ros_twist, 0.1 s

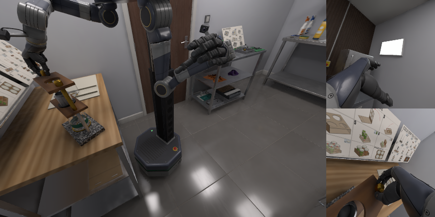R 504 -137 1180, 0 -1 -100, 50 -87 1, 22, tips 14 27 124, 24 64 125, 6 65 125, -10 43 56, -22 42 51. L 240 478 1280, 92 -28 -26, -38 -63 -67, 96, tips 15 12 123, 21 -106 124, 4 -106 125, -13 -107 122, -28 -104 102. Base. Camera 497 667 1385, -53 -58 -62, -71 70 -5

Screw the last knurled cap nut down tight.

right_twist: {linear: {x: 0.000, y: 0.000, z: 0.000}, angular: {x: -0.02, y: 0.00, z: 1.84}}
right_gripper: {position: 0.029}
right_thumb: {thumb_x: 0.000, thumb_y: -0.013, thumb_z: 0.000}
right_index: {index_x: 0.001, index_y: 0.017, index_z: 0.000}
right_middle: {middle_x: 0.000, middle_y: 0.019, middle_z: 0.000}
right_ring: {ring_x: 0.001, ring_y: -0.012, ring_z: 0.022}
right_little: {little_x: 0.000, little_y: 0.000, little_z: 0.000}
left_twist: {linear: {x: 0.000, y: 0.000, z: 0.000}, angular: {x: 0.00, y: 0.00, z: 0.00}}
left_gripper: {position: 0.096}
left_thumb: {thumb_x: 0.000, thumb_y: 0.000, thumb_z: 0.000}
left_index: {index_x: 0.000, index_y: 0.000, index_z: 0.000}
left_middle: {middle_x: 0.000, middle_y: 0.000, middle_z: 0.000}
left_ring: {ring_x: 0.000, ring_y: 0.000, ring_z: 0.000}
left_little: {little_x: 0.000, little_y: 0.000, little_z: 0.000}
cmd_vel: {linear: {x: 0.000, y: 0.000}, angular: {z: 0.00}}
